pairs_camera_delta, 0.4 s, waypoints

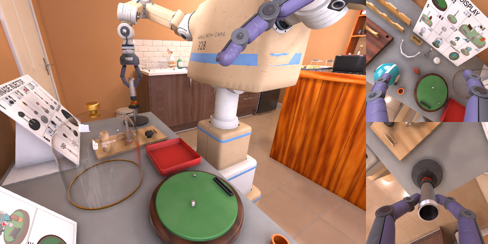R -256 -189 843, 0 92 39, -99 -5 11, 21, tips 0 -18 145, 0 20 145. L 111 -37 155, -47 88 4, -85 -46 25, 126, tips 0 75 146, 0 -74 147. Base. Camera 1139, 1 -92 -39

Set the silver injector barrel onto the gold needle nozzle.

R: position x=+0 y=+9 z=+4 rotation rx=-0.2 ry=-0.1 rz=+0.2 grip=-15 thumb thumb_x=+0 thumb_y=+29 thumb_z=-15 index index_x=+0 index_y=-42 index_z=-25 | base forward=+0 left=+0 turn_left=+0.0
